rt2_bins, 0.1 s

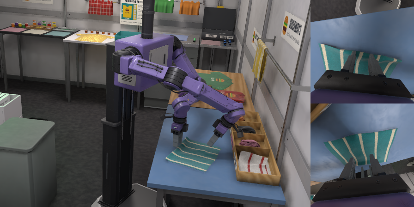R 507 -83 899, -44 -3 -90, 8 -100 0, 44. L 328 -97 839, 0 0 -100, -9 100 0, 38. Base. Camera 1006 -1599 1709, -45 81 -37, 86 50 6

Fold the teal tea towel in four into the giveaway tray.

0 128 128 128 128 128 128 135 128 128 124 128 128 128 152 128 128 128
